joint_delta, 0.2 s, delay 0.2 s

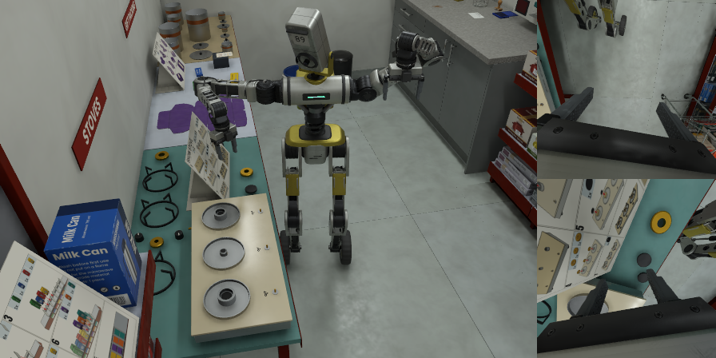R joints 87 105 -80 131 97 -89 -18, 275 -388 210, 8 7 -99, -70 71 0, 68. L joints 163 53 -124 94 -48 115 -143, 330 309 490, 0 0 -100, 0 100 0, 110. Torso joints 432. Base. Camera 1850 -57 1285, -79 -8 -61, -5 100 -6

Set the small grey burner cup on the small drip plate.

R501500502501501498500500 L499501500500499500499500 B470503377
